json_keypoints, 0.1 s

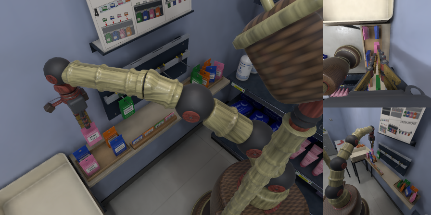R 413 633 240, 0 0 -100, 91 42 1, 2. Base. Camera -162 466 935, 62 -16 -77, -29 -96 -3
{"arm": {"points": [412.8, 632.5, 360.3, 403.6, 628.3, 240.3, 423.2, 637.3, 240.4]}, "base": [0.0, 0.0, 0.000]}

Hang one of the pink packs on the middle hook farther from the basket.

{"arm": {"points": [392.6, 623.0, 385.3, 383.8, 618.7, 265.3, 402.1, 627.1, 265.4]}, "base": [-0.1, 0.1, 0.000]}
